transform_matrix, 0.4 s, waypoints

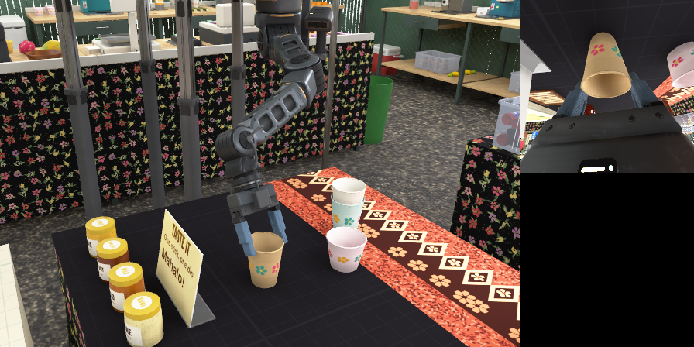R 477 -783 96, 39 -32 -86, 61 79 -1, 75. Camera 697 -1639 658, -24 88 -41, 96 27 1
matrix: -0.687 0.612 0.391 0.477 0.523 0.790 -0.318 -0.783 -0.504 -0.014 -0.864 0.096; gripper: 0.075

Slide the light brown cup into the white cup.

matrix: -0.664 0.642 0.384 0.531 0.553 0.767 -0.325 -0.686 -0.503 -0.004 -0.864 0.192; gripper: 0.074
